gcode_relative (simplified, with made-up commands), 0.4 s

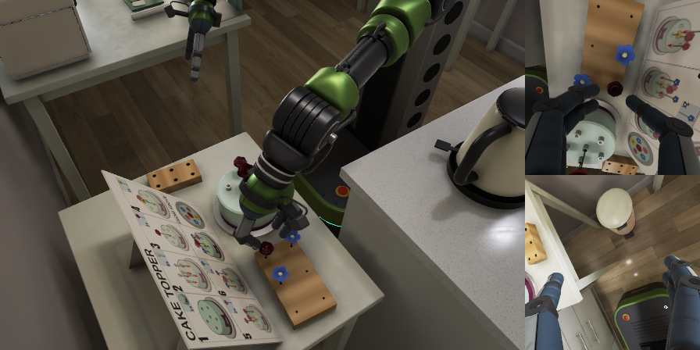R 513 -112 108, 36 13 -92, -36 -89 -27, 126, tips 0 -75 146, 12 74 147, -12 74 147. L 618 398 105, -1 3 -100, 100 6 -1, 34, tips 0 26 145, 12 -25 146, -12 -25 147. Base. Camera 830 725 730, -34 -55 -77, -85 53 0

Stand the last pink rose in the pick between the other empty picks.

T2 G91 G1 X2.6 Y4.9 Z-25.3 A0.0 B0.0 C0.0 S34.1
